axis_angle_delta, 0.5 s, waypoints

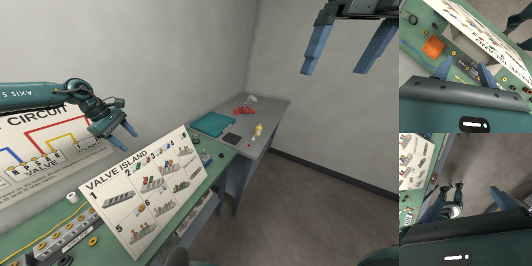R 366 -311 1400, 0 0 -100, 0 -100 0, 110. L 545 198 1137, 5 -41 -91, -93 30 -19, 60. Base. Camera 117 -11 1437, 83 -11 -55, -13 -99 0

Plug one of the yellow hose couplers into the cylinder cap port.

right position: 0.0 0.0 0.0
left position: 4.8 5.6 -11.6; rotation: -0.31 0.10 0.95 33.0
base: 0.0 0.0 0.0
